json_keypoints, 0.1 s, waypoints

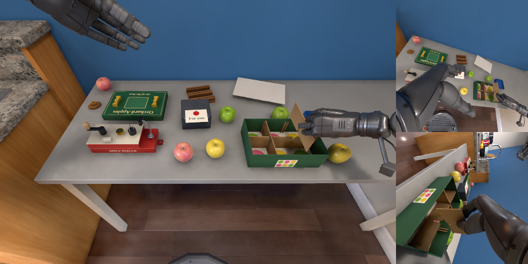R 485 -342 145, 69 5 -72, -1 100 7, 0, tips 14 38 124, 24 51 126, 6 53 126, -10 43 56, -22 42 51. L 433 95 450, 3 -81 -59, -89 -28 35, 96, tips 15 12 123, 21 -106 124, 4 -106 125, -13 -107 122, -28 -104 102. Base. Head 0 46. Camera 95 -1 572, 66 0 -75, 0 -100 0
{"right": {"points": [402.3, -348.6, 232.4, 484.9, -352.2, 144.8, 484.7, -332.2, 146.1], "thumb": [14.5, 38.1, 124.1], "index": [24.1, 50.8, 125.7], "middle": [5.8, 52.5, 125.7], "ring": [-9.8, 43.1, 56.1], "little": [-21.8, 41.6, 50.8]}, "left": {"points": [429.8, 192.2, 520.7, 381.0, 78.9, 470.1, 484.6, 111.9, 429.6], "thumb": [15.0, 12.0, 123.1], "index": [21.1, -105.7, 124.2], "middle": [4.0, -106.2, 125.3], "ring": [-12.6, -106.9, 121.5], "little": [-28.1, -104.4, 102.2]}, "base": [0.0, 0.0, 0.000], "head": [-0.001, 0.798]}

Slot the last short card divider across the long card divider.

{"right": {"points": [401.7, -353.2, 225.2, 485.6, -353.0, 138.8, 485.4, -333.1, 141.0], "thumb": [15.7, 49.8, 120.2], "index": [21.8, 45.0, 123.2], "middle": [5.5, 47.6, 123.5], "ring": [-9.9, 43.3, 56.0], "little": [-21.1, 40.8, 51.2]}, "left": {"points": [429.4, 192.3, 520.6, 380.8, 78.8, 470.3, 484.3, 111.8, 429.7]}, "base": [-0.2, -0.1, 0.000], "head": [-0.017, 0.801]}
